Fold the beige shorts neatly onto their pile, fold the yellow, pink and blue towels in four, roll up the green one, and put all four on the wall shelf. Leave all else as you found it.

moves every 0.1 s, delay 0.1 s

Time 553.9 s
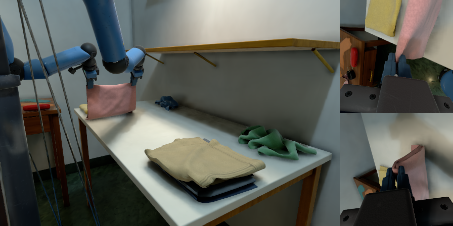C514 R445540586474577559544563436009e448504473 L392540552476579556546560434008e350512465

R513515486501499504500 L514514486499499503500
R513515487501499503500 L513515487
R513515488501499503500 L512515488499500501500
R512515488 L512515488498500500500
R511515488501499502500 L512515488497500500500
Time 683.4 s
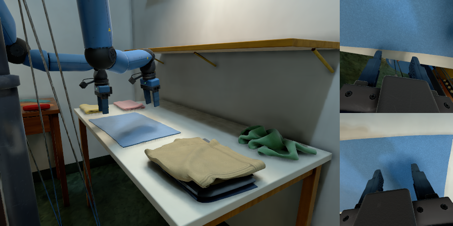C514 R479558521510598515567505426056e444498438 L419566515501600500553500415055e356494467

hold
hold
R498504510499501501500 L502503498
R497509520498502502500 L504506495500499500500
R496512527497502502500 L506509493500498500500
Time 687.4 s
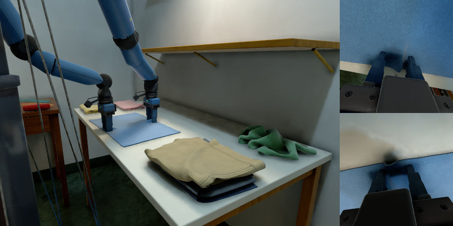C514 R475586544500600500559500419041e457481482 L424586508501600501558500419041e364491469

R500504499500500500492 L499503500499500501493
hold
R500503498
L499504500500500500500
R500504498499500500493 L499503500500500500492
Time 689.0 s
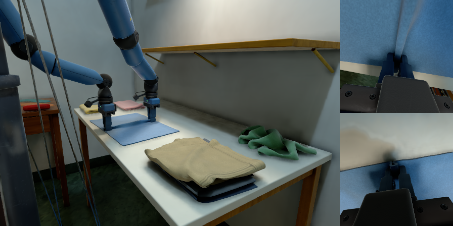C514 R475586544500600500559500419014e457481483 L425586508500600500558500419014e365491469

R499504498500500500494 L499503499499500501495
R500503498499501500494 L499503499499500501495
R500503498499500500494 L499504500500500500495
hold
L498503499
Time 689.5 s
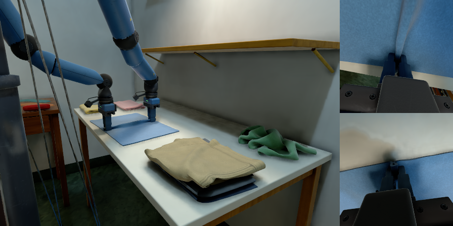C514 R475586545500600500558500419010e457481482 L425586508500600500559500419010e365491469

R500504498
hold
hold
hold
hold
R500501498 L499500500
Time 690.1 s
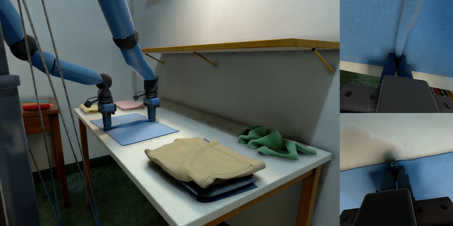C514 R475586545500600500559500419010e457481482 L425586508501600501559500419010e364491469

R500497498500501501500 L498497500500500501500
R499494499 L498494500
R499492500501500500500 L499491500501501501500
R499490500501500500500 L498490501
R498489500501500501500 L498490501501500501500
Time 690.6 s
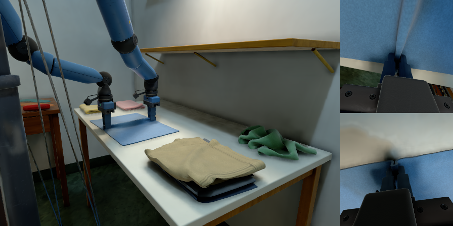C514 R475584544499600501558501419010e455484478 L424583508500600501558501418010e363492468

R498488501 L498489502501500501500
R498489501501500500500 L498488502501500501500
R498488502 L497488502501500501500
R498487502501501501500 L496487503501500501500
R498485502502501501500 L496486503502501501500
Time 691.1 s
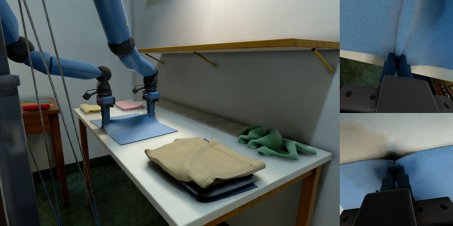C514 R474578545499600503558503419010e454487473 L423578509498600503558503419010e360493466

R497484502503500501500 L496485503502501501500
R495484504503500501500 L495483505503500501500
R494482506504500500500 L494482507504500501500
R493481507505500500500 L492481508505500501500
R492480509505501501500 L491480509505501500500
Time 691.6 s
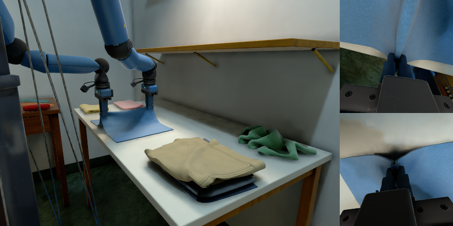C514 R472568547498600509557509419010e452490468 L420568512497600509557509419010e356495464

R490478510505501501500 L489478510505501500500
R488477511505500500500 L488478512506500501500
R487477513505500500500 L488477513506500501500
R487478514505501501500 L487477514505501501500
R486478515506500501500 L486478516505501501500
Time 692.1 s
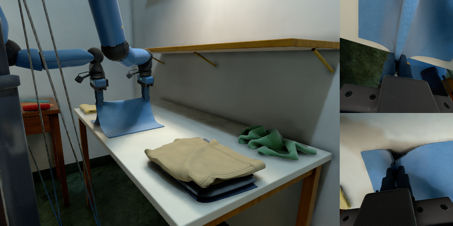C514 R466555554497598519556518419010e449491465 L414555518496598519556518419010e351496461

R486478516506500500500 L486479516506500501500
R486479516505500500500 L485480516506500501500
R486481516505501501500 L486481517506500501500
R487482516506501501500 L486482518506501501500
R487483517506500501500 L486483518505501501500
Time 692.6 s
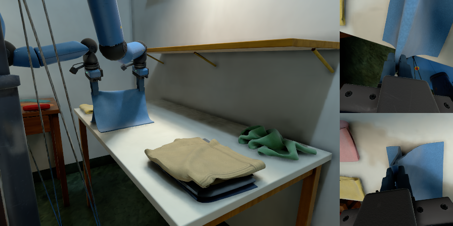C514 R458544562496596529555526421010e447491466 L406544528495595529556527421010e347497460

R486484519506500501500 L485484520505500501500
R485484520505501501500 L484484521506500501500
R484484521505501501500 L483484522506501501500
R484485521506501501500 L483485523505501501500
R484486521506500501500 L483486523505501501500
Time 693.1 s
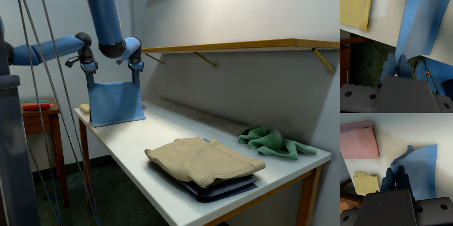C514 R450535573495592539554535423010e445489471 L397535539495592539554535423010e346497460

R485487521505500501500 L484487523506501501500
R486488520505501501500 L485489522506500502500
R487490519505501501500 L486490521505500502500
R487492518505500501500 L487492519505501501500
R489494517505500501500 L488493517505501501500
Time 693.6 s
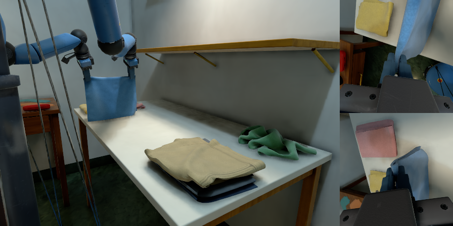C514 R442529585494588548552543427010e443486477 L389529551493588547552544427010e345497463

R491495515504501501500 L489495515504500501500
R491497513503501501500 L491497514504500501500
R492498512503500501500 L493498512503500501500
R494499510502500501500 L493499510502500501500
R495499509502500501500 L494499509502500501500
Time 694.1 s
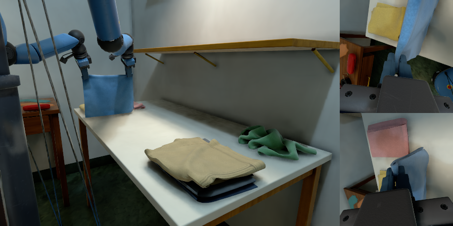C514 R437528592493584553551549429009e442484481 L384527559492584553551549429010e345497464

R495499508502499501500 L495499508
R495498507502499501500 L495499507501500501500
R495499507501500501500 L495499506502499501500
R495499506501500501500 L496499506502499501500
R496499505501500501500 L497499505501500501500
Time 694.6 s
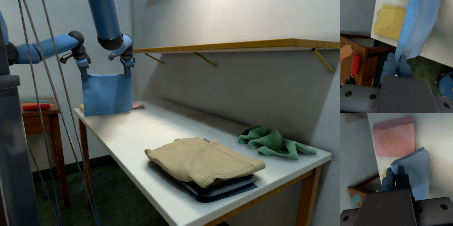C514 R435527597491583555550552431007e441481484 L381527564490583556551552431010e345496465

L498500502
hold
hold
R500500500501500500490 L500499500
hold
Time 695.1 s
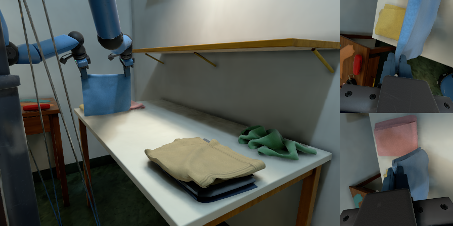C514 R434527598490582556550553431006e441481485 L381527565489582556550553431010e345496466

R500500500500500500500
hold
hold
hold
hold
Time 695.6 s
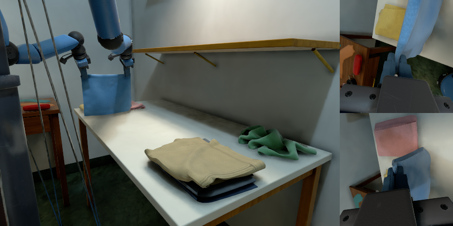C514 R434527598490582556550553431005e441481485 L381527565490582556550553431010e345496466

R500499499
hold
hold
hold
hold
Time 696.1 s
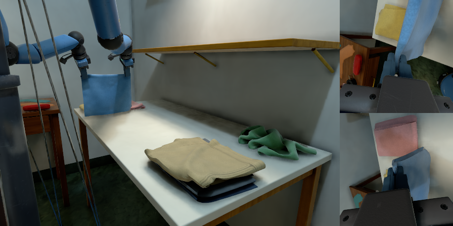C514 R434527598490582556550553431005e441481485 L381527565490582556550553431010e345496466

hold
hold
hold
hold
hold
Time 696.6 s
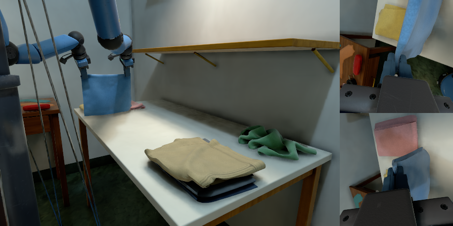C514 R434527598490582556550553431005e441481485 L381527565490582556550553431010e345496466

hold
hold
hold
R502500498 L501500497500500501500
R503501496500499501500 L503501495
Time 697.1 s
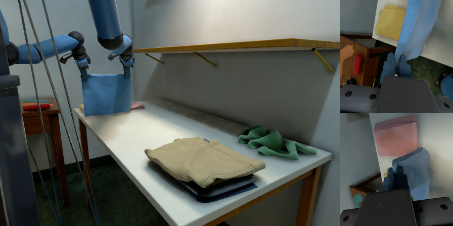C514 R434527598490582556550553431005e441481485 L381527565490582556550553431010e345496466

R504502494501499502500 L504502493501499501500
R504502494 L504502492501499501500
R505502493500500501500 L504503492
R505503493500499501500 L505504492500500501500
R505504492501499502500 L505504492500500502500
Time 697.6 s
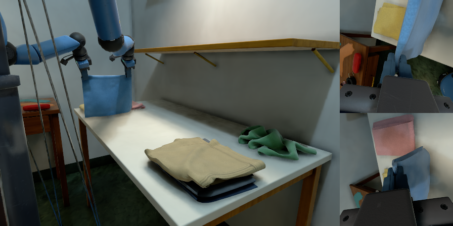C514 R436529595487582556550554432005e442483482 L383529561487581557550555432010e345497464

R506505491 L505504491501499502500
R507505490501499502500 L507506489500499502500
R508505490501499503500 L508507488500499502500
R509508488501499504500 L509507487500499503500
R510508488501499504500 L509508487499499503500
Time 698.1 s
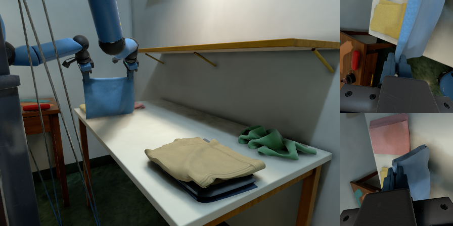C514 R440532589483580557548557434005e444486477 L387532555483581557548557434010e345497462

R511510487501499503500 L511510486499499503500
R511511486501499503500 L511511485499499503500
R512512485501499504500 L512512485500499503500
R513512485502499504500 L513513485500499503500
R513514484502499504500 L513513484499499503500
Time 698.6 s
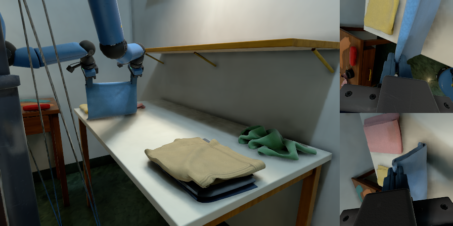C514 R445537583477578558546561435005e447490469 L392537548478580556546559434010e347497461

R513514484501499504500 L513513484499499503500
R513514485501499504500 L512514485499499503500
R512514485501499504500 L512515486499500503500
R511515486501499504500 L511515486498500501500
R511515487501500503500 L511515486497499500500
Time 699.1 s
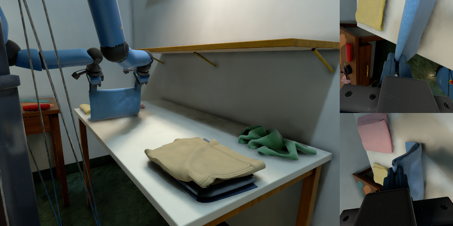C514 R453546573470575559542566438005e449492462 L400546539472579555543561434010e350496461

R510516486501500503500 L510515487496499499500
R510515487502500502500 L510515488496500499500
R510515488502499502500 L510516487496500499500
R510516487501499503500 L509516488496500498500
R510516488 L509516489496500498500
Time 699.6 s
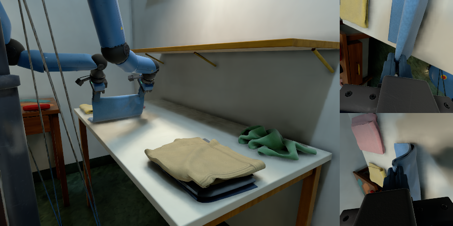C514 R458555566465572560540570440005e451494458 L405555532472583549545556430010e354496462

R509516489501500502500 L509516488496500499500
R508516489501500502500 L509516489496500499500
R508516489501500502500 L508516489496500499500
R508515490501499502500 L508515490496500499500
R508514491501499502500 L508515490496499499500
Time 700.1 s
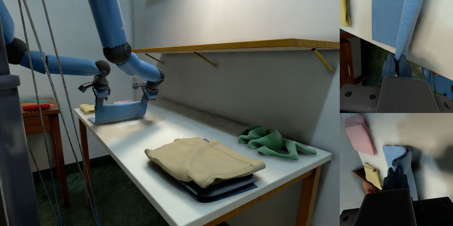C514 R463564560462570561537572441005e453494457 L410564526474587543546550427010e357495463

R508514491501500502500 L507515491
R507514491502500502500 L506514491499500499500
R506514492 L506513491
R505513492 L506513492
R506512493501500500500 L505513493
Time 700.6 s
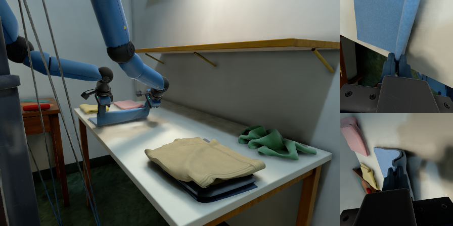C514 R467571556460567562536574443005e456493458 L413571522475588540547547426010e361493464

R506512494502500501500 L505512493
R505512494 L505512494
R505511494501501501500 L504511494
R504510495 L504510494
R503509495501500500500 L504510495
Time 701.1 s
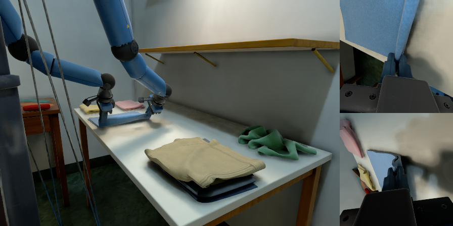C514 R470578552459565564535576445005e459492460 L416579518475588540547547426010e365492464

R503508495 L503510495
R503507496501500501500 L503508496
R502505497 L502504498
hold
hold
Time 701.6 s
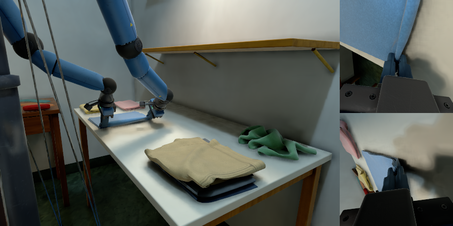C514 R471582550459564565534576445005e463490463 L418583516475588540547547425010e369490465

hold
R500497500500500500510 L500500499499500500505
R500496500500500500507 L501500499498500499510
R500496500 L501500499498500499500
R500496500500500500514 L500500499498500499509
R499497500 L500500499498500499500
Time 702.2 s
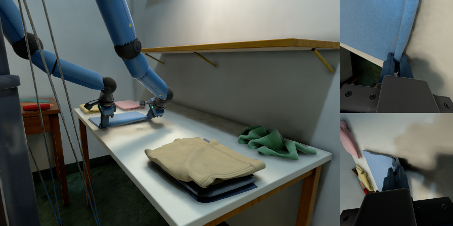C514 R471581550459565564535576445011e462491462 L418583516476589538548545424020e369490465

R499497500500500501513 L500500499498500498505
R500497500 L501500499498500498500
R501498500501500500505 L501500499498500499510
R500499500 L502500499498500499500
L501500499497500498500
